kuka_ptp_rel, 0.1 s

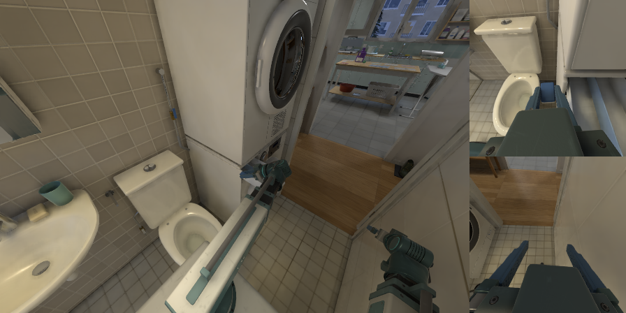R joints 4 9 4 0 -45 0, 630 -209 836, 70 -4 -71, -7 -100 0, 80. L joints 6 34 55 -53 -90 91, 516 410 862, -9 79 -60, 99 11 0, 27. Torso joints 516. Camera 26 56 1478, 59 51 -63, 65 -76 0

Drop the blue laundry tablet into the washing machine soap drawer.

L: PTP_REL {A1 -1.45, A2 7.5, A3 7.4, A4 0.31, A5 -0.27, A6 0.17}
L: GRIP(17.4)
